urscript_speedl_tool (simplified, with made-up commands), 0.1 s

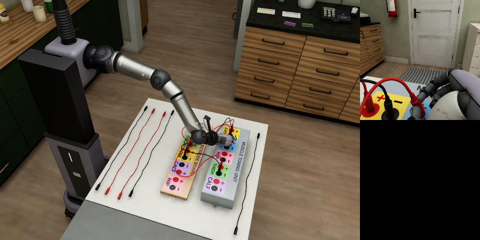R 241 1080 1003, 35 64 68, 91 -6 -41, 1, tips 14 29 90, 15 47 93, 6 38 52, -9 37 47. Base. Camera 1185, 0 69 72, 100 -1 0

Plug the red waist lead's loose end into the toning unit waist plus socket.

speedl(in_tool([0.012, 0.000, 0.001, 0.00, 0.00, 0.00]), a=5)
rq_move(255)
set_thumb([0.000, 0.000, 0.000])
set_index([0.000, 0.000, 0.000])
set_middle([0.000, 0.000, 0.000])
set_ring([0.000, 0.000, 0.000])
set_base([0.000, 0.000, 0.00])
